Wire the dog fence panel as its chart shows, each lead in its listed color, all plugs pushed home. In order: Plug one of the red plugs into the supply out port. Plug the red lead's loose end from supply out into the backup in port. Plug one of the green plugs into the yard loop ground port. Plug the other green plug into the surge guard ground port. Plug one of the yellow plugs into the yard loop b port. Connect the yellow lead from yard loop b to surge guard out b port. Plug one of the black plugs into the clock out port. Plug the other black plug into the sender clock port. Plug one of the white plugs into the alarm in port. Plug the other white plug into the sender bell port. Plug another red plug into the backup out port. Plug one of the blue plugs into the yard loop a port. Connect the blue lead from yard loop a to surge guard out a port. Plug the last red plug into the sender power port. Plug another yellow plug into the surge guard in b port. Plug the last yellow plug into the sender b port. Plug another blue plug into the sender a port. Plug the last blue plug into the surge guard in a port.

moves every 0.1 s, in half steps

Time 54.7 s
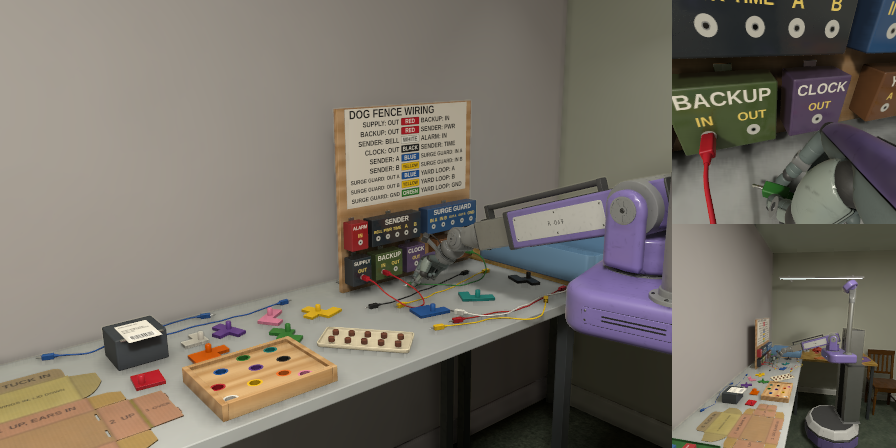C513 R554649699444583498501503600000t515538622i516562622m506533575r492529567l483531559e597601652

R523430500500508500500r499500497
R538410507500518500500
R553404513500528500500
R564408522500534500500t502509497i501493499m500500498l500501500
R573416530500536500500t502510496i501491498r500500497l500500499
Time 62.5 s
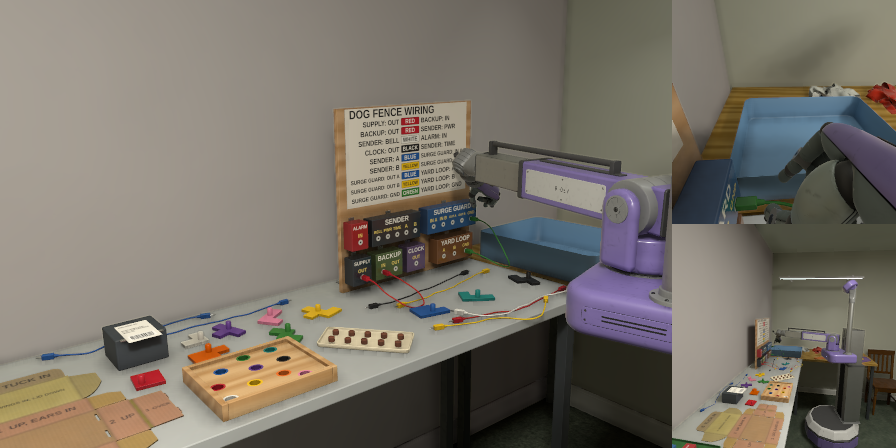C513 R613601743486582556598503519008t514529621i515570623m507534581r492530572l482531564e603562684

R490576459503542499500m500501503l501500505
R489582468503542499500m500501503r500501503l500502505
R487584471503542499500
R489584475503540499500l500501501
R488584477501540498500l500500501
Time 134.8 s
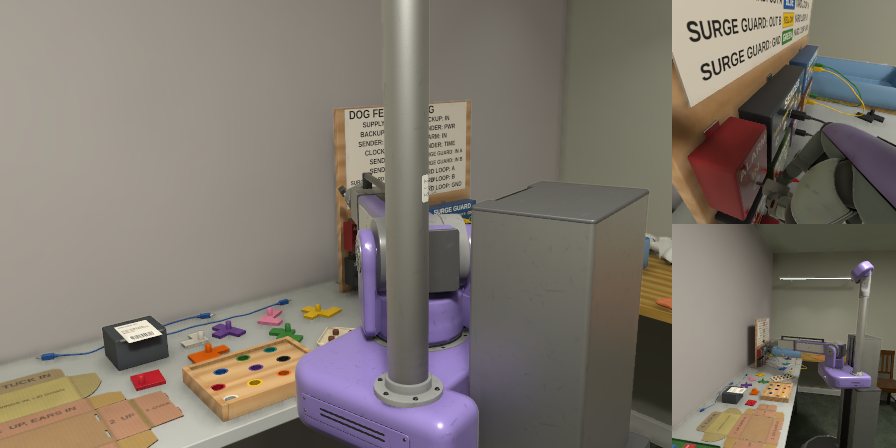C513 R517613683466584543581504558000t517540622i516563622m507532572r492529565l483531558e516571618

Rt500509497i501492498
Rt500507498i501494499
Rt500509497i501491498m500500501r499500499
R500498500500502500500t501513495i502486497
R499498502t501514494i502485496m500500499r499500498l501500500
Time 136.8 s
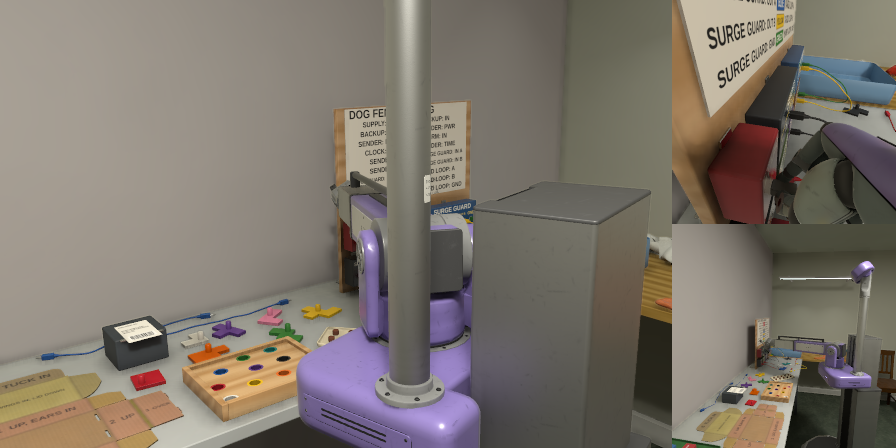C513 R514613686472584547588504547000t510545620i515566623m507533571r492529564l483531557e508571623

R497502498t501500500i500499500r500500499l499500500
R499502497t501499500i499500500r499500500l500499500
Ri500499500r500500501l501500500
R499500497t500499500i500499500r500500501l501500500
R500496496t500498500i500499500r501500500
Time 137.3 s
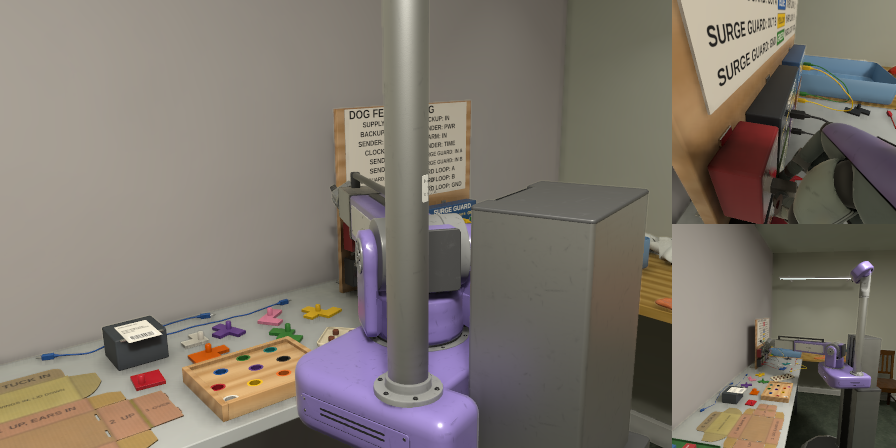C513 R514613686471584547588504548000t511543620i515569623m507533570r492529565l483531557e509571622

R502488492t500495500i500503500m500500501r500500501l500500501
R506478490500502500500t502490501m500502505r499501504l500499505
R515464486500506500500t503489502i500503500m500501510r499501506l500501509
R527458481500512500500i500500499m500500509l500501506
R547466477500522500500t502493501i500501500m500502508r500501503
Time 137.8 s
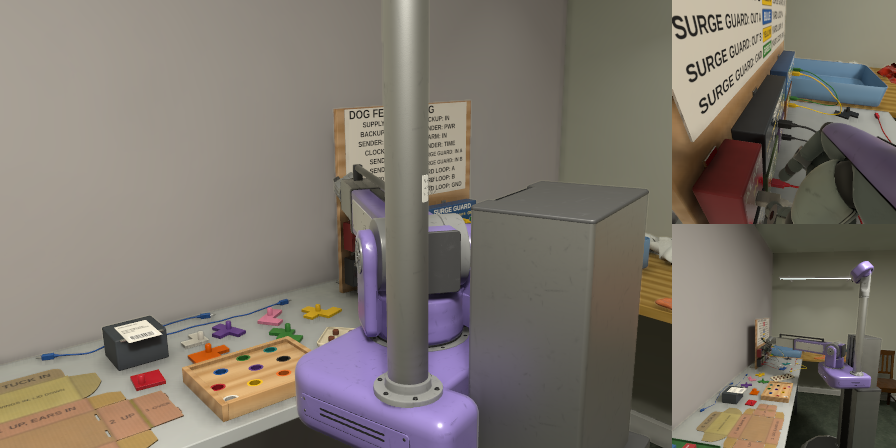C513 R518606683474584548590504542006t514531622i515571623m507534580r492530572l482531564e511566620

R559478475500532500500i500500499m499502507r500501503l500501506
R568496476500538500500i500499500m500501503l500501506
R570508477501540498500i500498500m500501503r499501503l500501505
R570516477501540498500i500498500m500501502r499500502
R567522477501540498500i500497500r500500502l500501502
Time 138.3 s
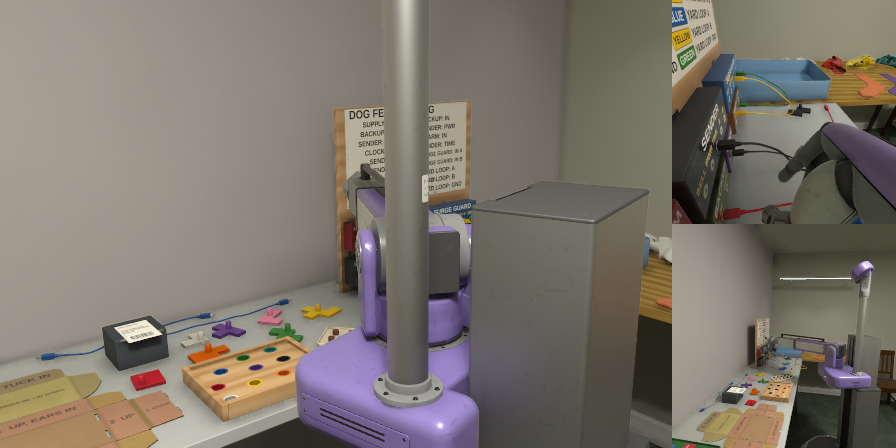C513 R535607677491583555599504512010t515528622i515570623m506536586r491531577l482532570e515565618

R566526479500540500500
R567526482500540500500r500500501
R565528481498540499500
R563532480498538499500
R564534482499538497500
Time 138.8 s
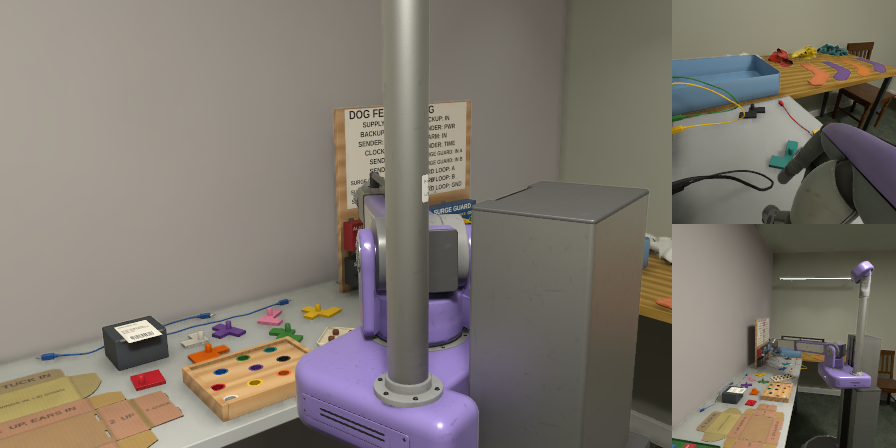C513 R553615673509583555597504478010t515528622i515568623m506536587r491531578l481532570e521572623

R563532484501540498500
R561534483500540500500
R561534483500540500500
R563536484500540500500
R560538485498538499500
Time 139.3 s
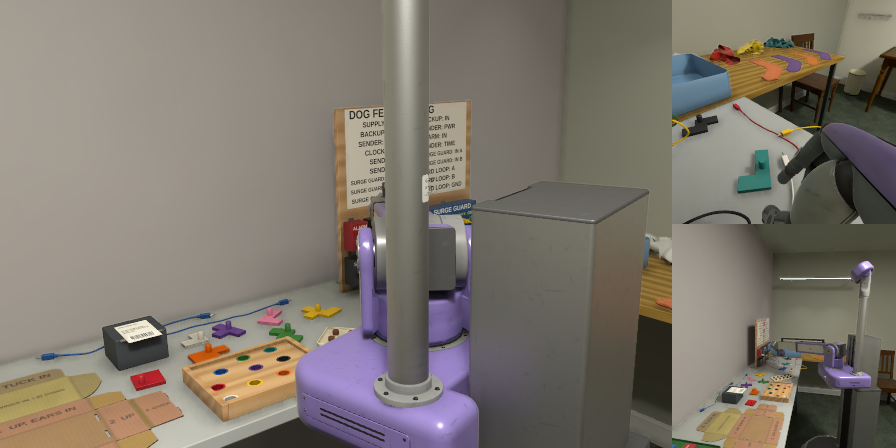C513 R569624669527583549584504447010t515528622i515568623m506536587r491531578l481532570e529579631

R561538483498538499500
R560538485500540500500
R560538485500540500500
R559540487500538500500
R559540487498538499500
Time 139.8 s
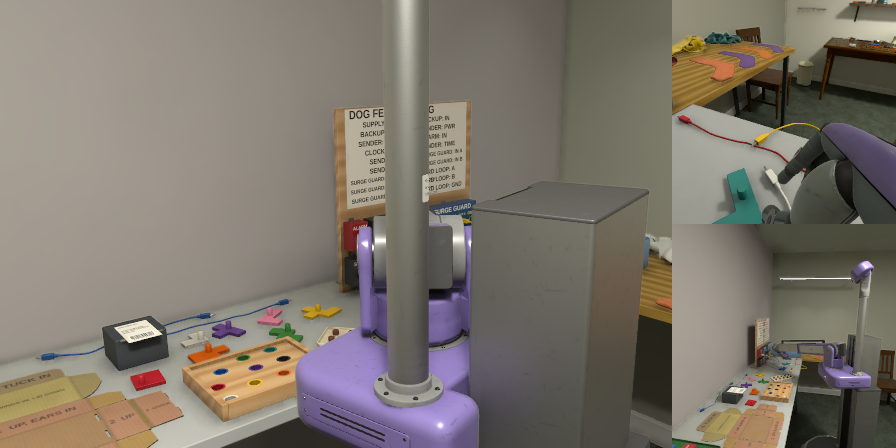C513 R585634665542583537562504422010t515528622i515568623m506536587r491531578l481532570e541588640

R559540487498536499500
R549536488500528500500
R538528490500516500500
R521516492500508500500
hold
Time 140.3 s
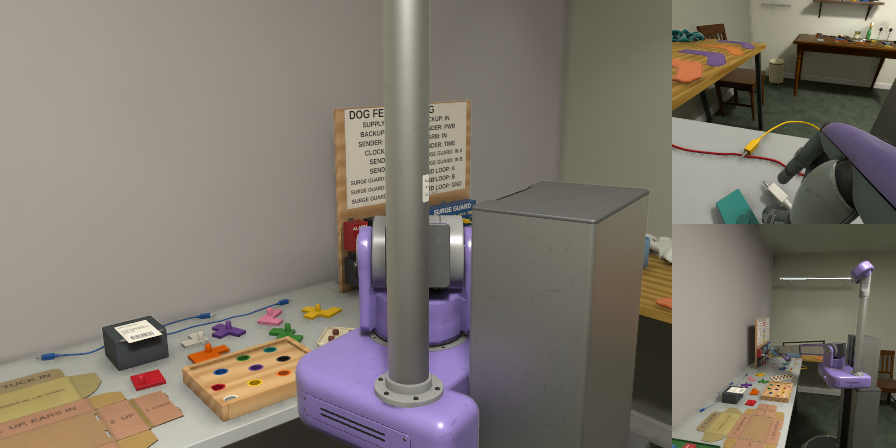C513 R595641662548583529547503412010t515528622i515568623m506536587r491531578l481532570e552596646

hold
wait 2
R509510489
R519524481501502498500
R521536477
R515540483
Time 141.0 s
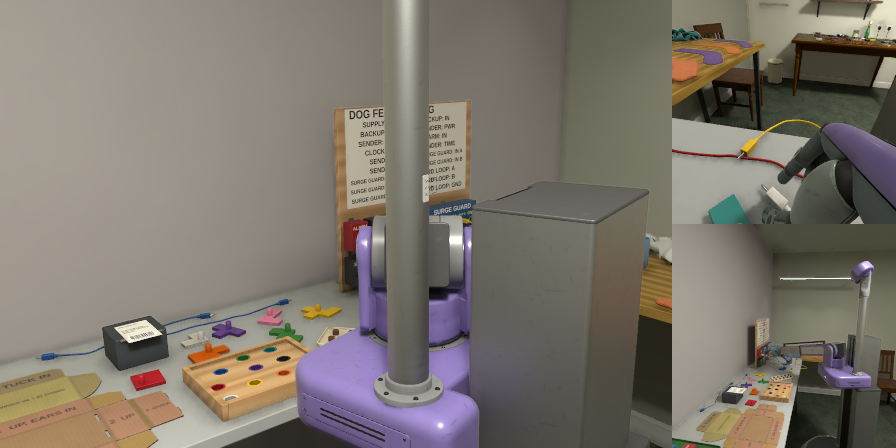C513 R597646660549583528547503412010t515528622i515568623m506536587r491531578l481532570e554600644

R506538490
R502528497
R501514498
hold
hold
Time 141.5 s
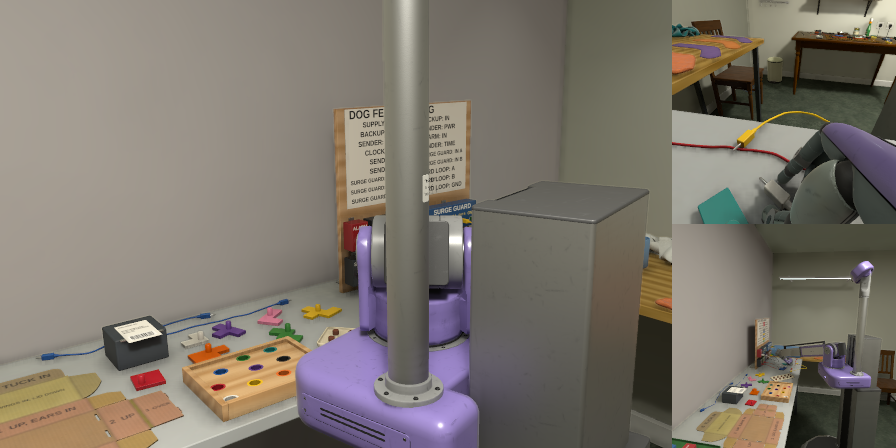C513 R599652658549583528547503412010t515527622i515568623m506536587r491531578l481532570e555606643

Rt500504500i500498500
R498498499t500505500i500496500
Rt500505500
Rt499505500i500496500
Rt499505500i500495499
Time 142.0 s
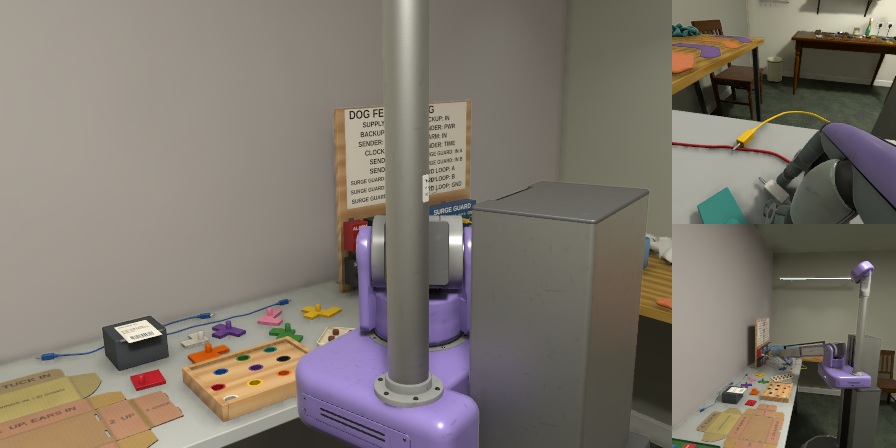C513 R598652658549583528547503412002t516533622i516563622m506536587r491531578l481532570e555606643

Ri501495499
Rt500505499
Rt500506497i500497499m500500499r500500499l501500500
Rt501512495i501491498m500498496r500499496l501499497
Rt501510496i502489498l502499496
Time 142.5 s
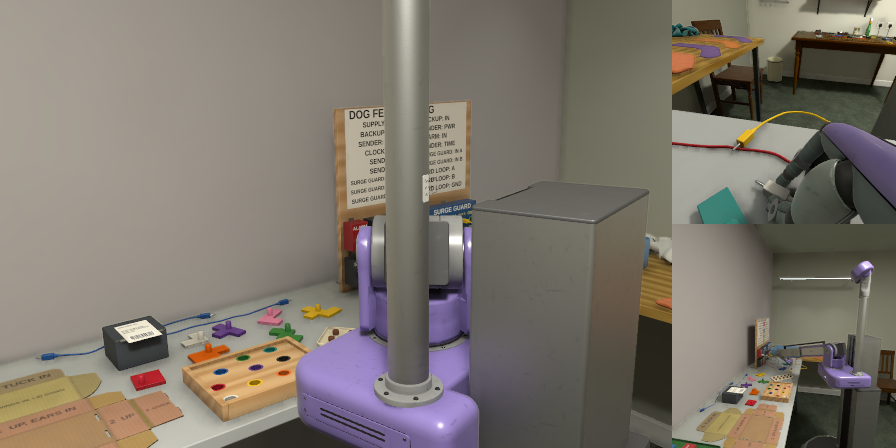C513 R598652658549583528547503412000t515537621i516561622m506535584r492531576l482532569e555606643

Rt501504499i501493499m500498496r500499496
Rm500498496r500499496l502500496
Rt501505498i500495499m500498496r500499496l502500496
Rm500499496r500499496l501499496
Rm500499496r500499496l501499496
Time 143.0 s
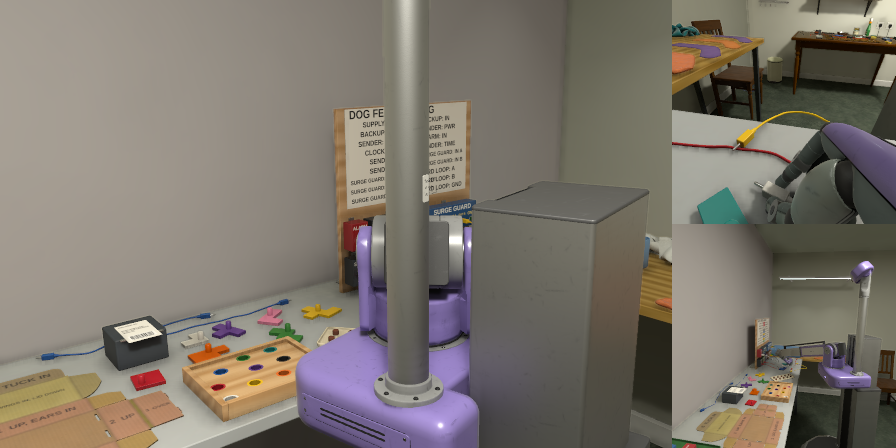C513 R598652658549583528547503412000t515536621i516560622m506533578r492529571l483531562e555606643

hold
R499490497m500500496r500499496l500501498
R499476497
R498456496500498500500
R495438497500494500500m500500498r500500498
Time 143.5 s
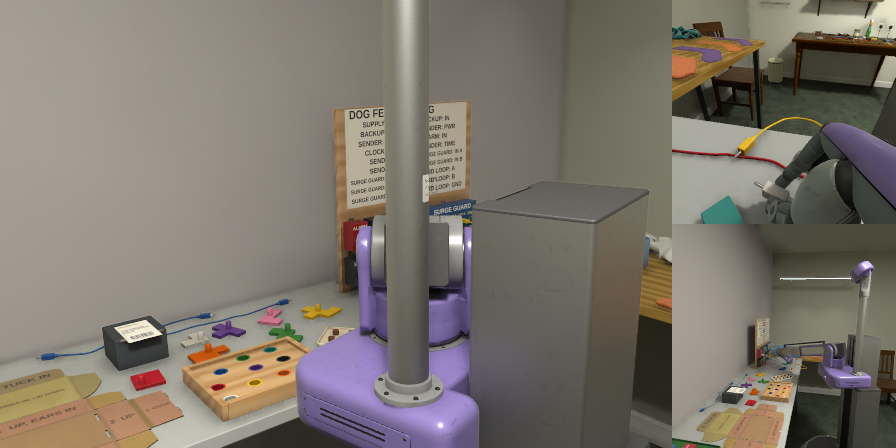C513 R598646658548583529548503412000t515536621i516560622m506533574r492528567l483531559e555602643

R491428495500482500500
R489426496500470500500
R486428496500462500500
R482434499500460500500
R477440500501458498500
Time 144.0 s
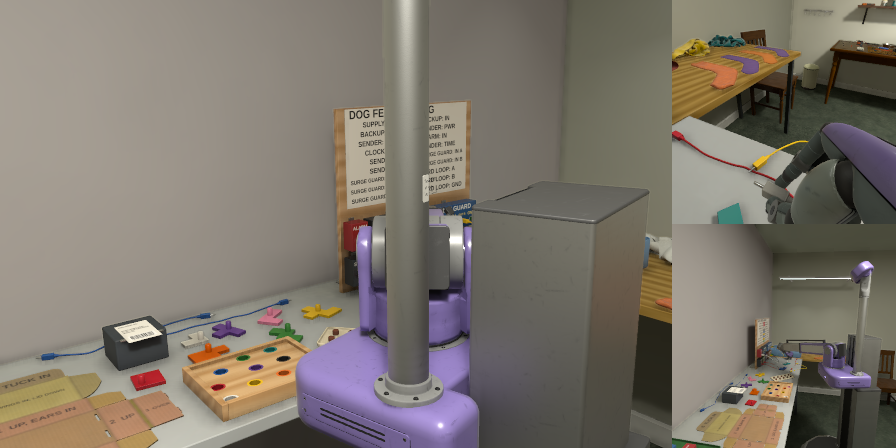C513 R595629658538583541570503428000t515536621i516560622m507533573r492529567l483531559e551586632

R473442502501458498500
R469444505500458500500
R465448507500460500500t502506498r500501498
R462452510502460501500
R459456510502458501500
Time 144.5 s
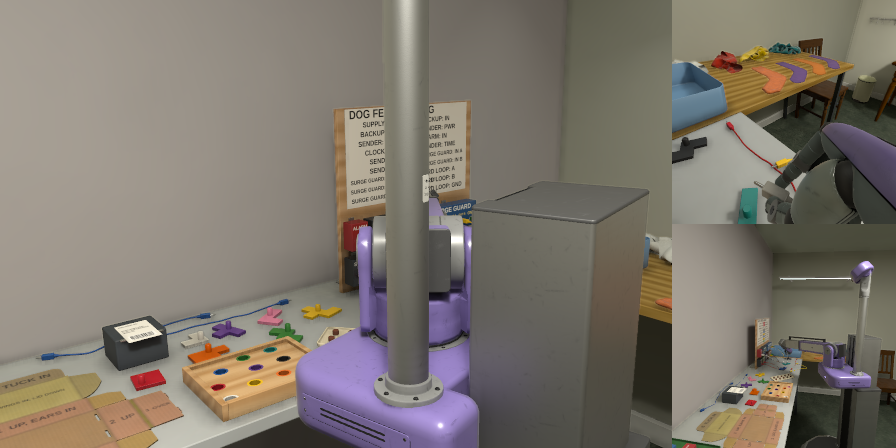C513 R586617661521583551590503457000t516536621i516560622m507533573r492529566l483531559e546575620

R457460514502458501500
R453464516501458498500r499500498
R451470520501458498500
R448472520502458501500l501500500
R448476520502458501500t502508497i501493498m500500499r500500497
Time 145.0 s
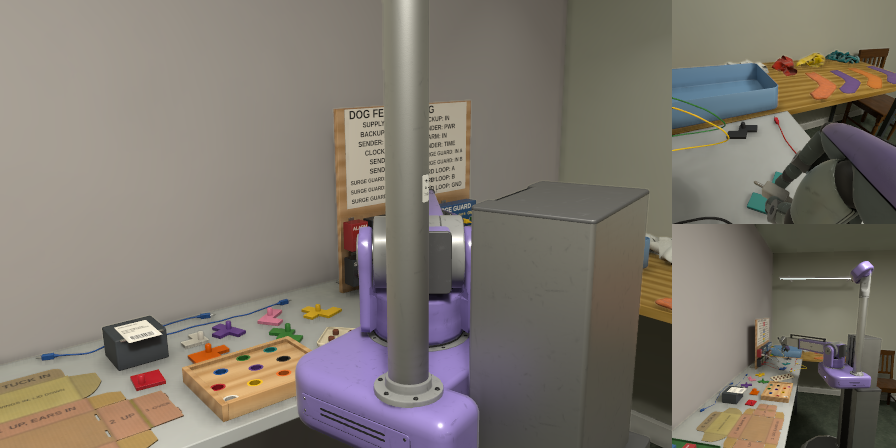C513 R573609666502583556600503493000t516536621i516560622m507533573r492529566l483531558e542568612

R447480522500458500500t502510497i501491498m500500498l501500499
R448486525500460500500t502511496i502489497
R447490526502460501500t502512496i502487497
R447492526502458501500t502513495i502485496
R448494529502458501500m500500499
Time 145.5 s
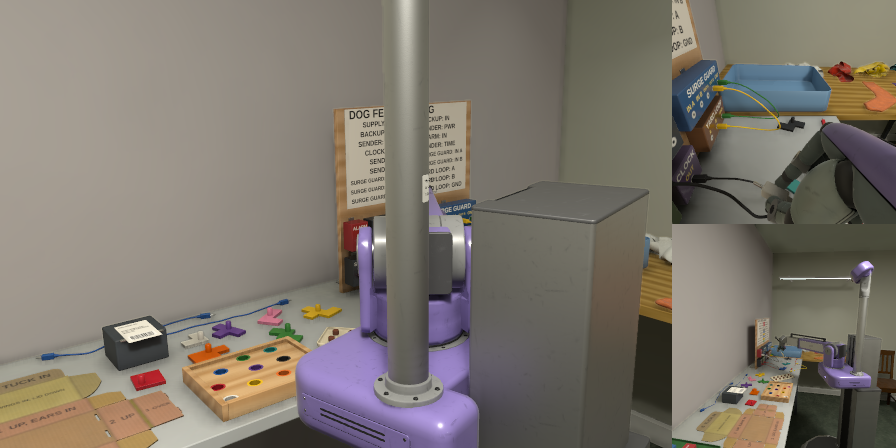C513 R559606672482583553596503528000t516536621i516559622m507533571r492529564l483531557e540566610

R446498531499458502500t502514494i502487496
R448504532499458502500t502515494
R448508532500458500500
R449510535502460501500
R446516540501464503500
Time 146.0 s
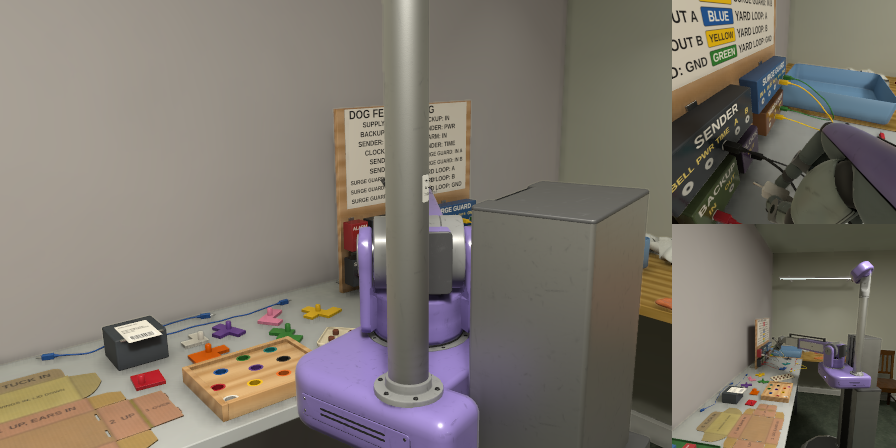C513 R545608681465583543581503559000t516537621i516559622m507533570r492529564l483531557e540567614

R444522543501472503500
R448524541500484500500
R459522534500492500500
R477514519t503511496i502489497
Rt502506498i501494498l501500500
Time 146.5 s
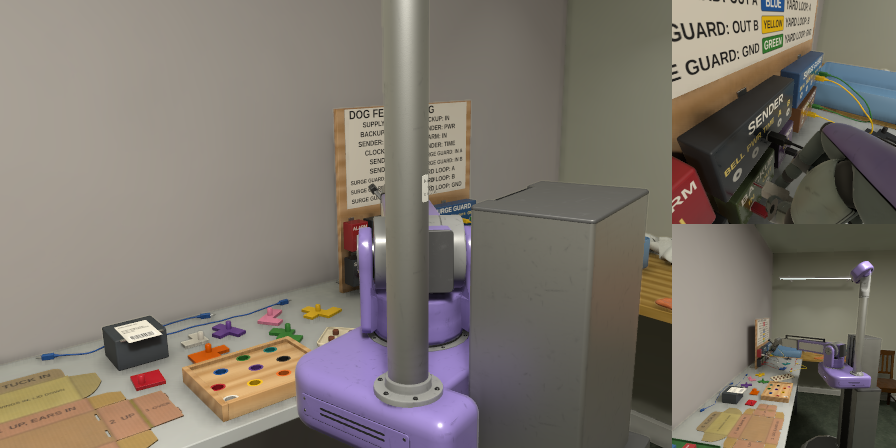C513 R535613689460583539574503567000t516536621i516560622m507533570r492529564l483531557e536571623

Rt502504499i501496499m500500501l501500501
Ri500495499
Rm500500502l501500502
Rt501505499r500501500
Rt501507498i501493498
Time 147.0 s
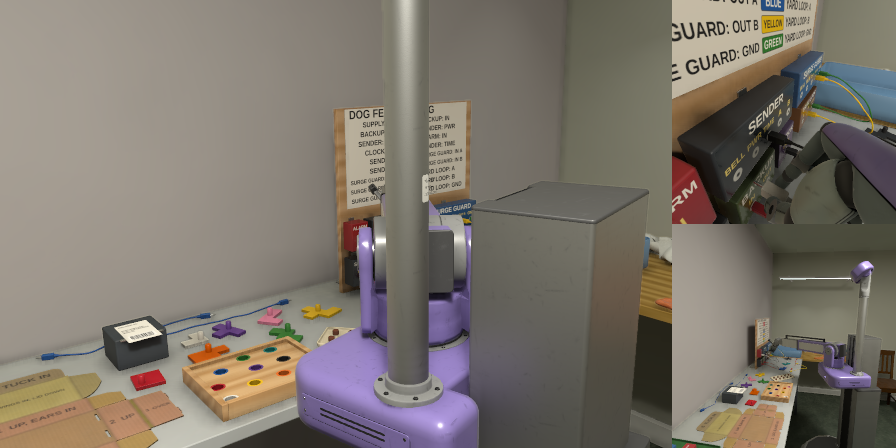C513 R535613689460583539574504567000t516535622i516560622m507533572r492529565l483531558e536571623

hold
R497498501
R494498506498502499500
R491498511497502498500
R490498513495500497500
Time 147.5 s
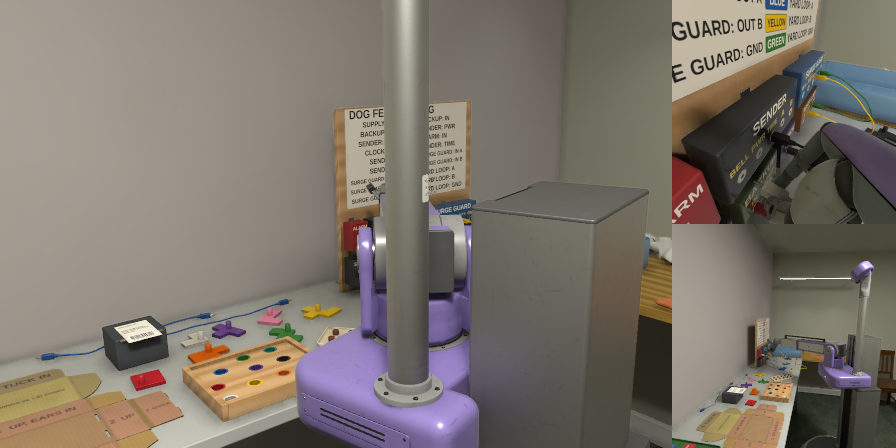C513 R534613690461584538574504567000t516536622i516560622m507533572r492530565l483531558e535571624

R491498511498500496500
R492498509
R492498509
R493498508
R493498508500502500500
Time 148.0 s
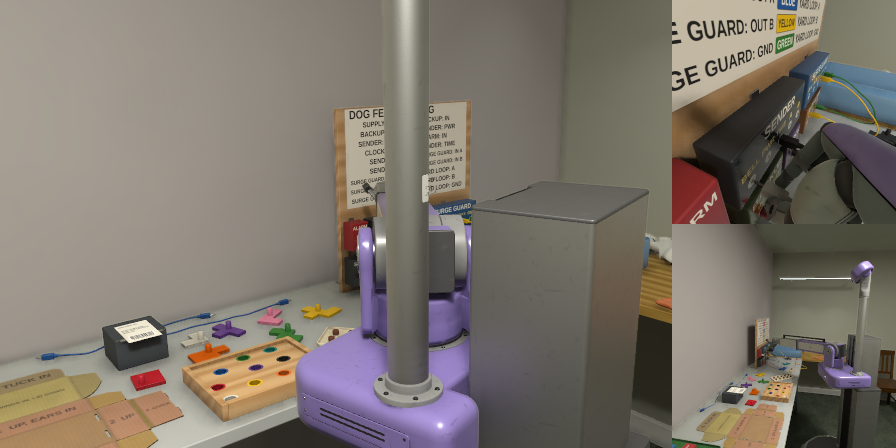C513 R532613693462585538575504567000t516536622i516560622m507533572r492530565l483531558e533570628

R491498507500508500500
R491498507500510500500
hold
Rt502509497i501492498r499500499
Rt502511497i501491498m500500499r499500498
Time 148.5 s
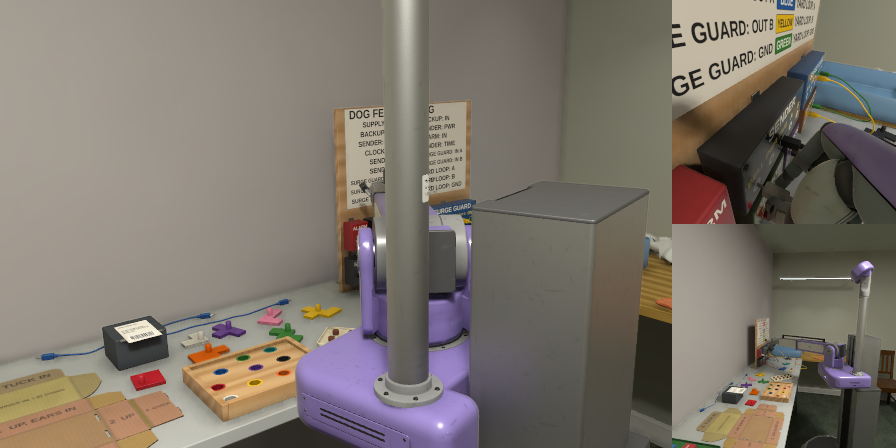C513 R531613694464585539578504563000t516536622i516560622m507533572r492530565l483531558e530570629

Rt502509497i501492498l501500500
Rt502510497i501490497m500500498
Rt503511496i502488497
R498498499500502500500t503515494i503485495r500500498
Rt504524489i504476491m500500501r500500499l500500501
R499498502500502500500t505531484i506469486
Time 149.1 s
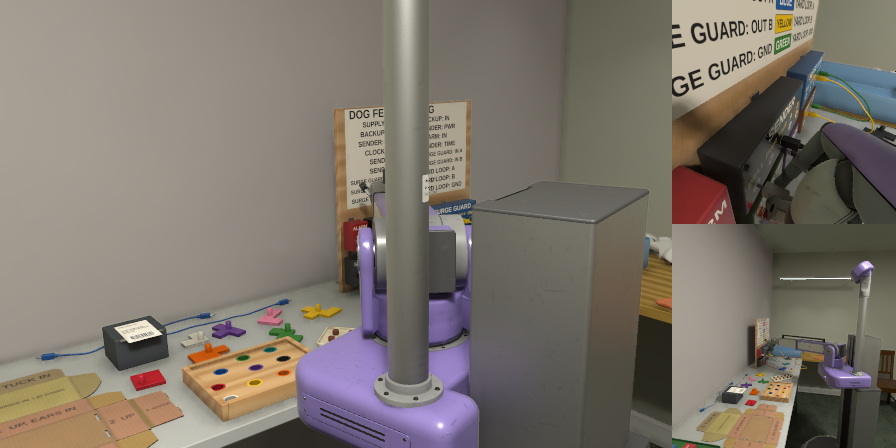C513 R531613694465585540578504562000t516537622i517559622m507533570r492529565l483531557e530570629

R498500503500504500500i505468485m501500500r500500498l501500500
R495500504500508500500m500500499
R491500504500512500500t506530484i506469486
R487500506500516500500
R484500507500516500500
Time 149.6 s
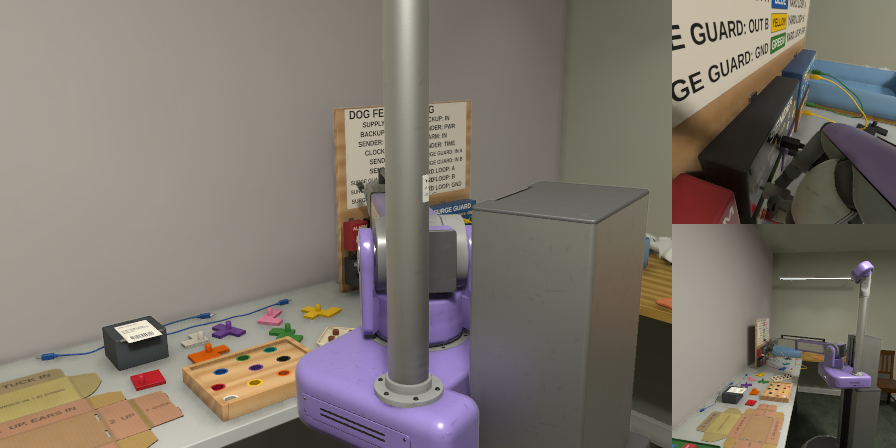C513 R530613695468585542583504556000t514538622i516559622m507533570r493529564l483531557e526570631

R483500509500514500500
R482500510500510500500
R479502511500508500500t509528485
R478502510500506500500
R477502512502504501500
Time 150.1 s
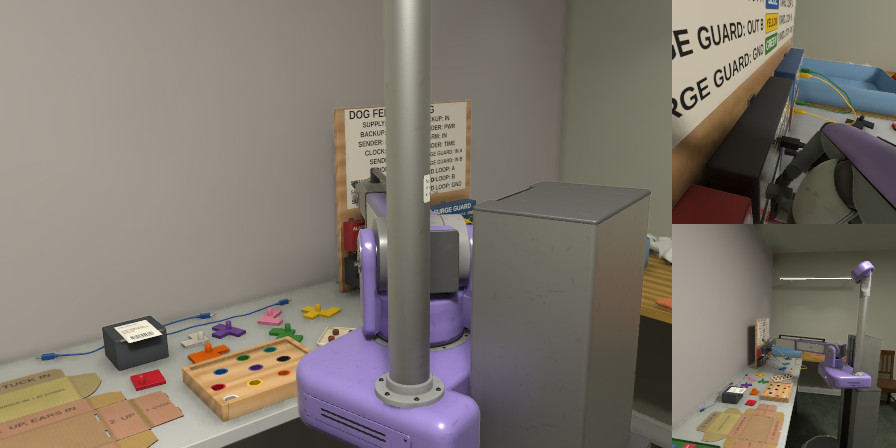C513 R529613696472585545588504548000t512540620i516561622m507533570r493529564l483531557e521570633

R477502512t507528485
hold
hold
hold
R484504507
R487504506t506514494i503480494r500500499
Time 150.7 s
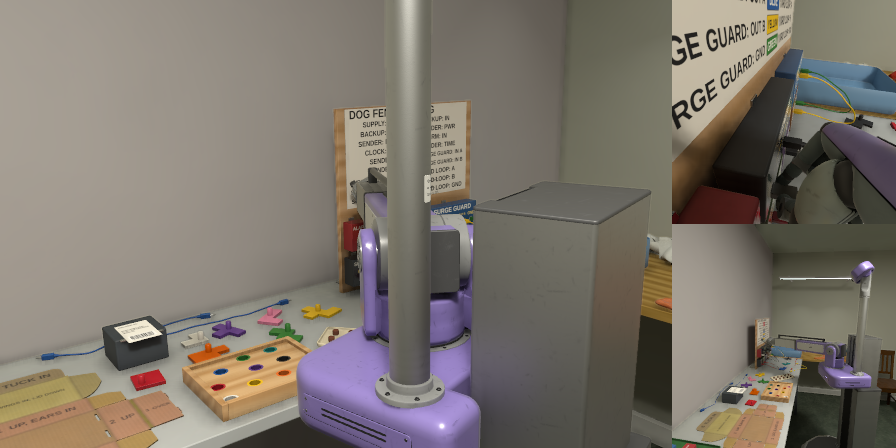C513 R528613697473585546589504546000t507543619i516563622m507533570r493529564l483531557e520570634

R495502501t501501500i500498500r500500499l501500500
R498502499t500499500i500501500r499500500l499500500
R501502498r499500500l500500501
Rt500499500i500499500r500501500l500500501
R500500496t500498500i500499500r501500500l501500500
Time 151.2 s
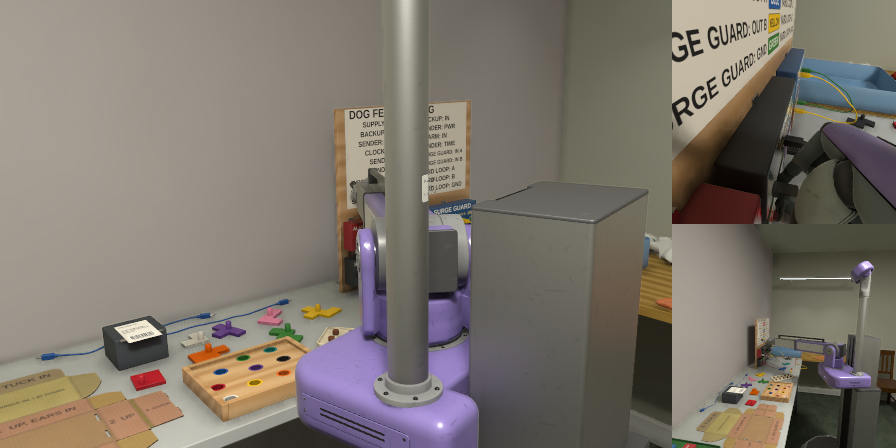C513 R528613697472584546588504547000t507541619i515566623m507533570r492530564l482531557e520570633

R501494494t500495500i499503500
R505484491t504490501i500504500m500500506r499500503l501500505
R513472487500502500500t506491502m500501506r499501506l500499507
R523460481500504500500t506493502i500501500m500502508r499501506l499501507
R543458475500512500500i500499500m500501504l500501504
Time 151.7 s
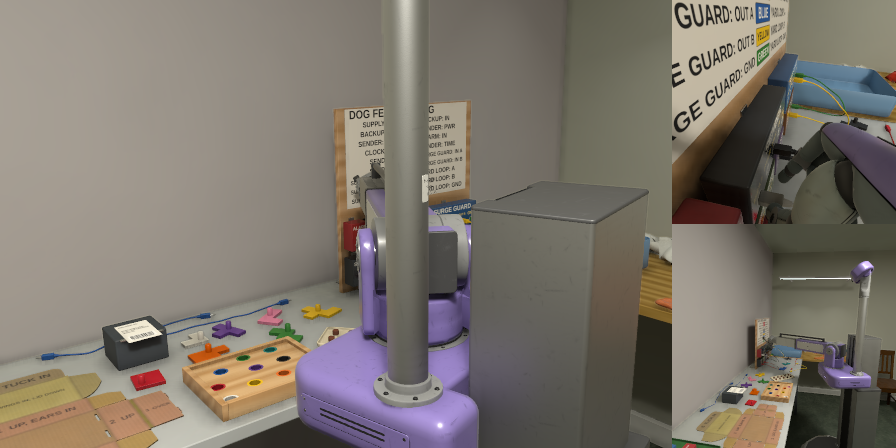C513 R531607694473585546589504546007t513530621i515569623m507534578r492530571l482531564e522567631

R569470467500526500500t502498501i500498500m500500507r499501503l500501502
R592488460500536500500i500497500m500502507r499501503l500501502
R601506460500540500500i500498500m499502507r500501503l500501502
R601520460503542499500r500501503l500501502
R603530461501542498500m500501502l500501502
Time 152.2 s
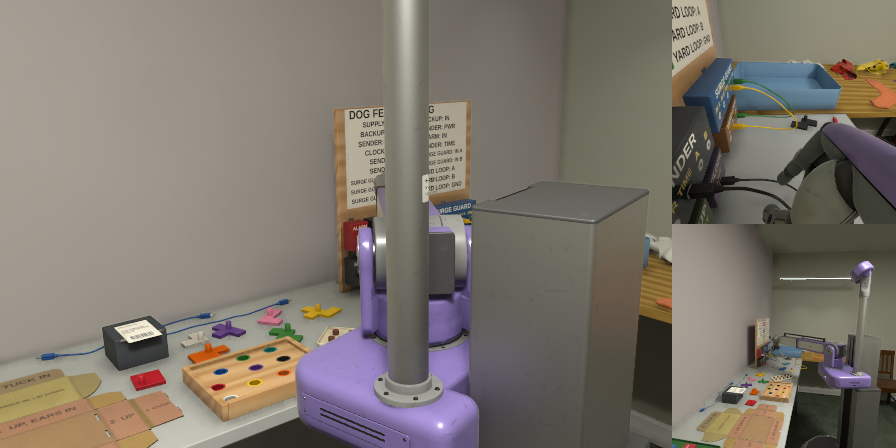C513 R555607685488584553599504516007t515529622i515567623m506536587r492532575l482532566e532565626

R600534462501542498500r500500503l500501505
R599538466501542498500
R597542467501542498500
R598544468500542500500
R596542469500542500500
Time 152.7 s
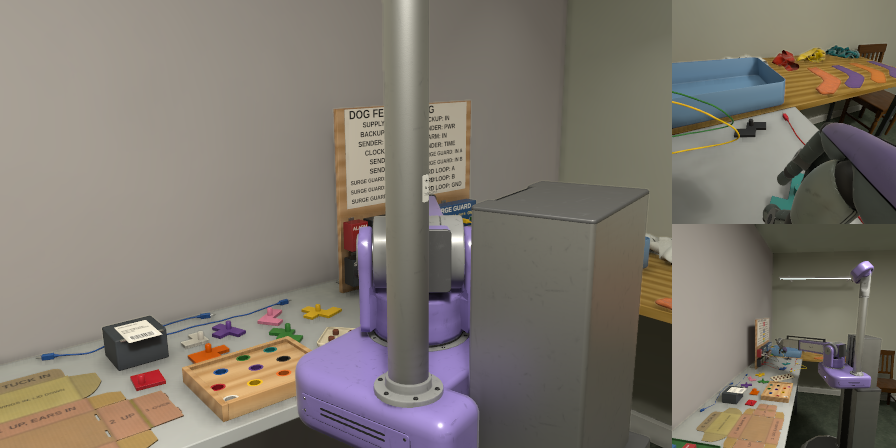C513 R580618677507584555598504481008t515529622i515567623m506536587r492532578l481533571e545574627

R597546470501542498500
R595546470501542498500
R596548472499542497500
R595548473499542497500
R593550474501542498500
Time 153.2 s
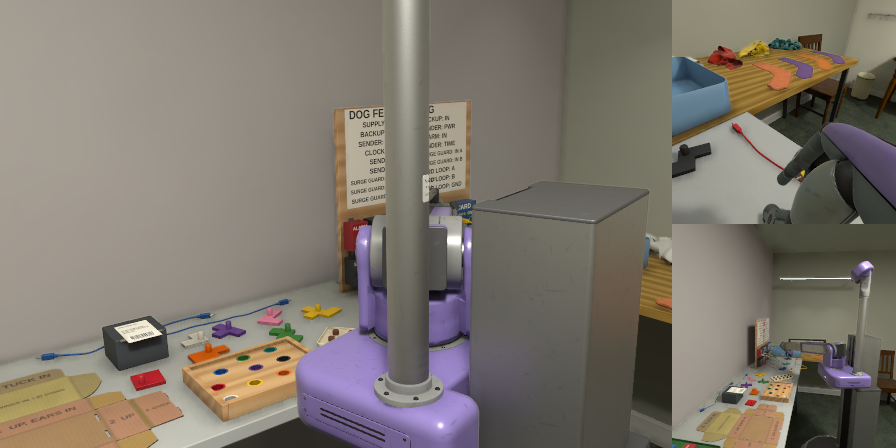C513 R605630670527583549585503447008t515529622i515567623m506536587r492532578l481533571e560585632

R592550476500540500500
R585546479498536499500
R575540484498530499500
R558532488501520498500
R539520493
